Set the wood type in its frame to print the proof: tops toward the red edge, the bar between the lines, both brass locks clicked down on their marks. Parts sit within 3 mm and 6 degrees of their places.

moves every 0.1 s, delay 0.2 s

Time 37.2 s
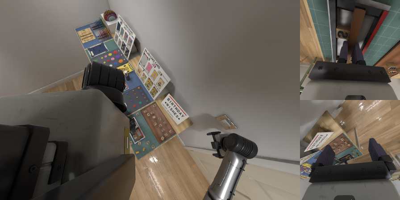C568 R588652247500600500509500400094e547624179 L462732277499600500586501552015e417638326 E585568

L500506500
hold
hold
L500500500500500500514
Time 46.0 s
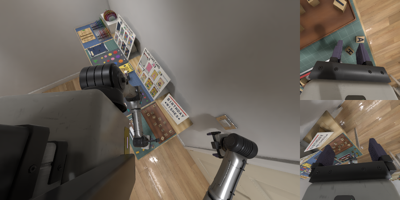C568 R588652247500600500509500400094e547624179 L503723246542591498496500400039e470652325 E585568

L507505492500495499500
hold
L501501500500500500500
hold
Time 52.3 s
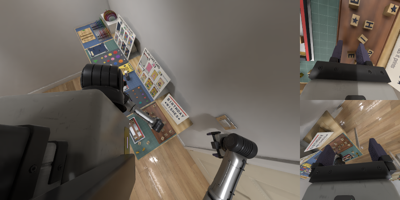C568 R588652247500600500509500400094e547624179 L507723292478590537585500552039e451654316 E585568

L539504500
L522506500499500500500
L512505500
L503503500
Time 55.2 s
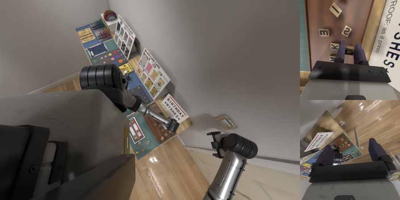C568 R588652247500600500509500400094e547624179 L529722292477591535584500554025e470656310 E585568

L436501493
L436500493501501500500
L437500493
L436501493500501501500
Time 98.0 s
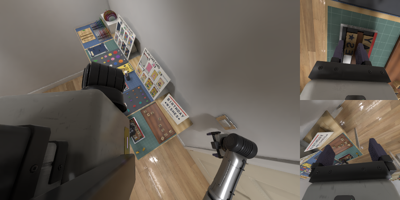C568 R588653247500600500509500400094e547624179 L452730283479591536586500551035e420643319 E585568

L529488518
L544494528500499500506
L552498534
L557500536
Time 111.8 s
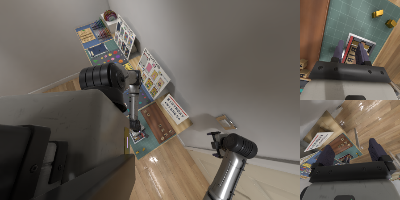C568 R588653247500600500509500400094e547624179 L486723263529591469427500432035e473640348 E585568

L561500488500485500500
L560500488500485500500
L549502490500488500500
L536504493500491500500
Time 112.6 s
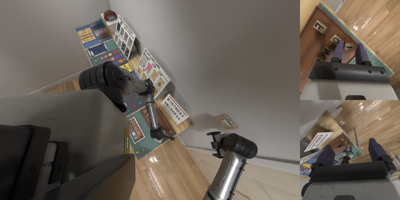C568 R588652247500600500509500400094e547624179 L529725255537591481456499410035e491645333 E585568

hold
hold
hold
L500508501
L499514501500500500485
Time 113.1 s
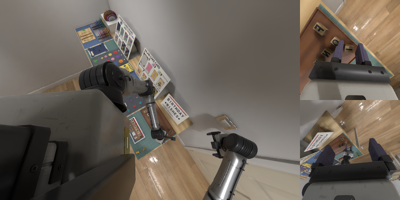C568 R588653247500600500509500400094e547624179 L529726255538591481457499410035e491645332 E585568

L499512500
L499506499
L500502500
hold
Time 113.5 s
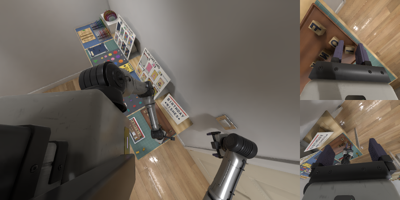C568 R588653247500600500509500400094e547624179 L529730255538591481457499410035e491646331 E585568

hold
hold
hold
L500501500500500499493
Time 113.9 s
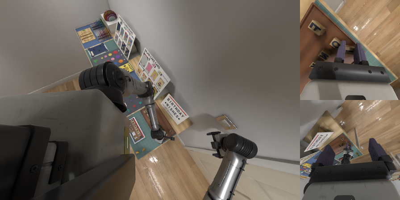C568 R588653247500600500509500400094e547624179 L529730255538591482457499410025e491646330 E585568

L500501500500500499504
hold
hold
L500489500
L499478501
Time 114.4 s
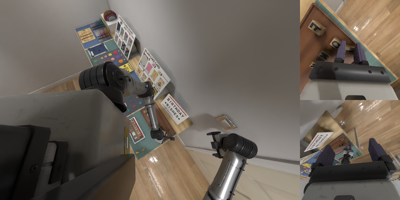C568 R588653247500600500509500400094e547624179 L529730255538590481457500410025e490646330 E585568

L491476502500502500500
L479483503500506500500
L460492504500510500500
L447498506500514500500
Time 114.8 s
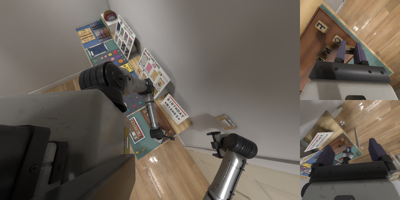C568 R588652247500600500509500400094e547624179 L527722255538590481455500411025e490644334 E585568

L439500507500515500500
L439500507500516500500
L439500507500516501500
L439501508500516501500
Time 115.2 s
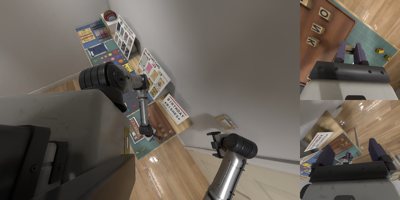C568 R588652247500600500509500400094e547624179 L504721258534590474438500421025e483642342 E585568

L439501508500516500500
L441500507500515500500
L451502506500512500500
L464504505500509500500
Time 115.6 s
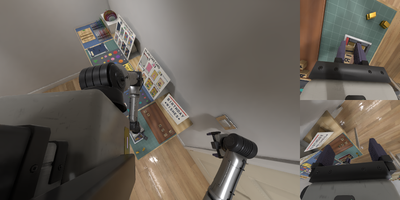C568 R588653247500600500509500400094e547624179 L478721261526591467421500438025e473640347 E585568

L479505503500506500500
L490505501500503501500
L496503500
L499501500
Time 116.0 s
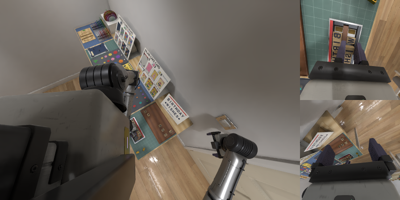C568 R588653247500600500509500400094e547624179 L465722263522591464415500448025e467639349 E585568

hold
hold
L500505501
L499510502
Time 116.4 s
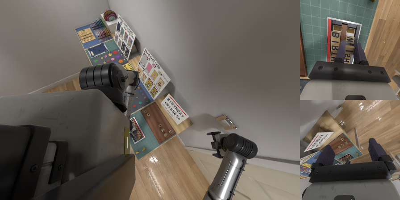C568 R588652247500600500509500400094e547624179 L464723263521591464414499448025e467639349 E585568

L498512502
L498512502
L499511502
L500509501500500500515
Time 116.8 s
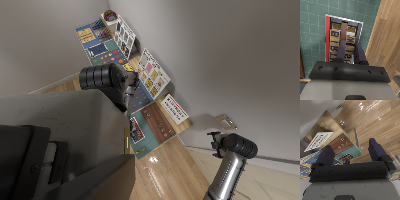C568 R588652247500600500509500400094e547624179 L463727264521591464414500448025e467640348 E585568

L500505500500500500510
hold
hold
hold
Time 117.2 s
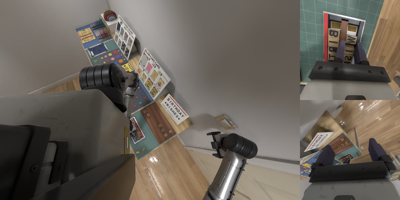C568 R588652247500600500509500400094e547624179 L463730264521591464414499448032e466641347 E585568

hold
hold
hold
L500491500
L502483502500498500500
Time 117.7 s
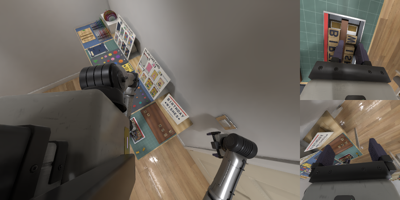C568 R588653247500600500509500400094e547624179 L463730264521591464414500448035e466641347 E585568

L511483512500488500500
L521488524500476500500
L531494537500465500500
L538498546500457499500
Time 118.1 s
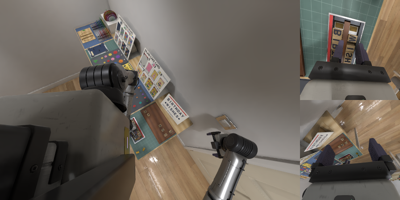C568 R588652247500600500509500400094e547624179 L465725266524591466418499442035e465639350 E585568

L540500550500453499500
L539500552500452499500
L538500552500452500500
L536500550501454500500
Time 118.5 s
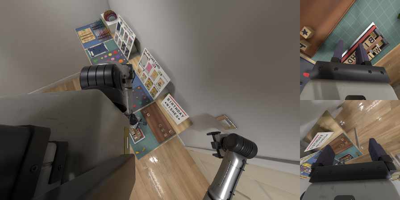C568 R588653247500600500509500400094e547624179 L482723287540591488473499404035e457631358 E585568

L529502541501462499500
L520504530501472499500
L511506518500482500500
L506505509500491500500
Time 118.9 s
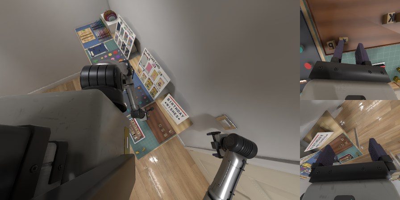C568 R588652247500600500509500400094e547624179 L495723305541591512528500404035e456630359 E585568

L503503503500497500500
hold
hold
hold
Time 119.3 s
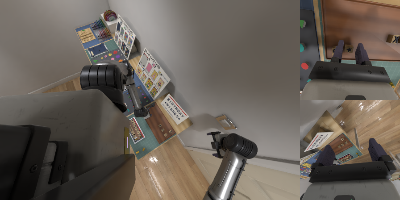C568 R588653247500600500509500400094e547624179 L498725310538591518544500410035e456631359 E585568

L499508500
L498515499500500500485
L499513499
L499506499
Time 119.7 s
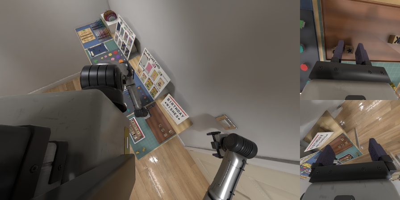C568 R588653247500600500509500400094e547624179 L498728310538591519544500410035e456631358 E585568

L500502501
hold
hold
hold
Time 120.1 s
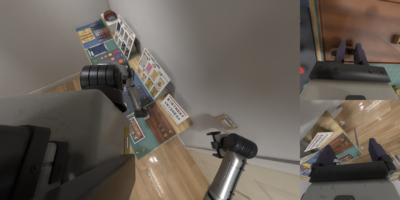C568 R588653247500600500509500400094e547624179 L498730310538590519544500410025e456633356 E585568

L500500500500500500493
L500500500500500500504
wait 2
L500488500
L499477498500501500500e503489512
L497477492500507500500
L494484480500514500500
L486492463500525500500
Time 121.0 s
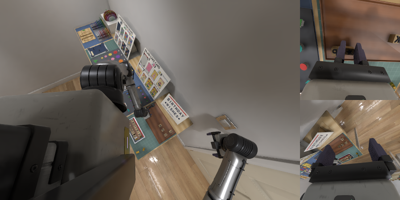C568 R588653247500600500509500400094e547624179 L498725309538591518544500410025e457630359 E585568

L481498449500535500500
L479500443500539500500
L478500443500539500500
L476500443500540500500
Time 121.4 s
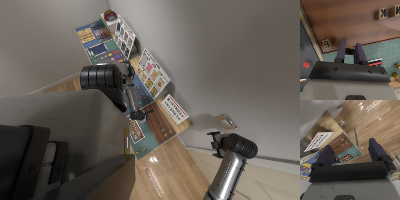C568 R588652247500600500509500400094e547624179 L492721295542591504510500401025e458631358 E585568

L475500443500540501500
L475500444500540501500
L475501446499539501500
L478502456499532500500
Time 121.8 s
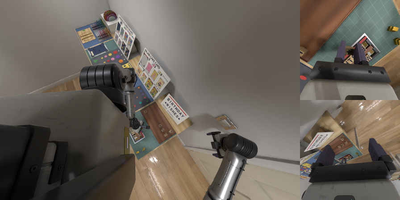C568 R588652247500600500509500400094e547624179 L481721268536591478447501415025e465640348 E585568

L484504468500524500500
L490505481500515501500
L496504491500507501500
L498502497
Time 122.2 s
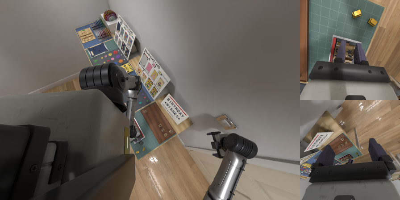C568 R588652247500600500509500400094e547624179 L473722252525590465418501443025e471644341 E585568

hold
hold
hold
L497505505
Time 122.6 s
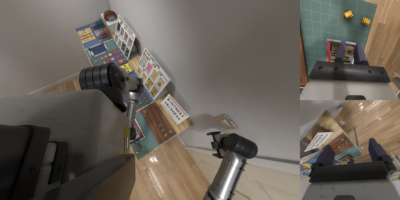C568 R588652247500600500509500400094e547624179 L472723249522591464414500448025e473645339 E585568

L494510509
L494513510
L496512508
L496511508
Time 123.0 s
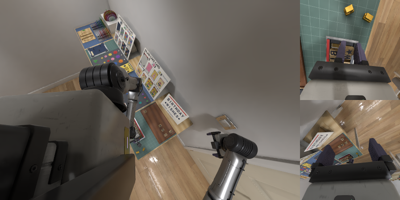C568 R588652247500600500509500400094e547624179 L470726252522591464414500448025e472645340 E585568

L495509508500500500514
L497505506500500500510
hold
L500500500
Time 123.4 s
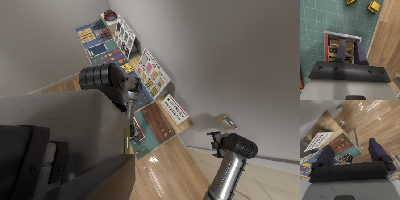C568 R588652247500600500509500400094e547624179 L469730255522591464415500448025e470645340 E585568

hold
hold
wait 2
L500492500
L502484498500499500500
